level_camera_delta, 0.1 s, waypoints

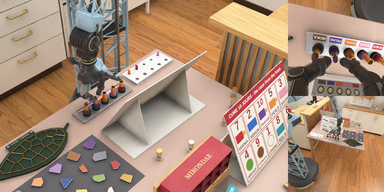R -176 1040 1139, 5 100 8, 58 -9 81, 18, tips 0 -23 176, 30 121 160, 0 19 178, -30 120 161. Base. Camera 1982, 1 68 74, 100 -2 0

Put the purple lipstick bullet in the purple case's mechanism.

R500506501500500500491t500505498i500499500m500493497r500502499 B500500500
